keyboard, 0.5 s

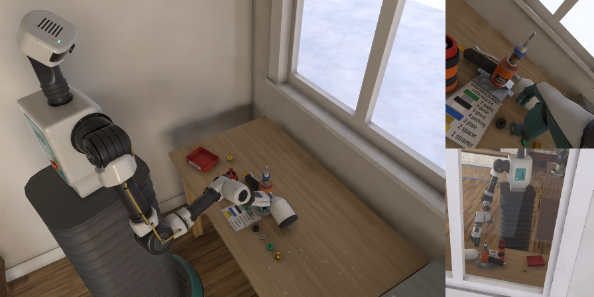R 80 1103 860, 0 100 0, 85 0 53, 40, tips 15 19 124, 24 74 126, 7 75 125, -10 40 62, -21 39 58. Base. Camera 1213, -3 66 75, 100 5 0

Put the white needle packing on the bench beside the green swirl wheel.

> d21 r105 w56 e1 x1 ring 0 0 3
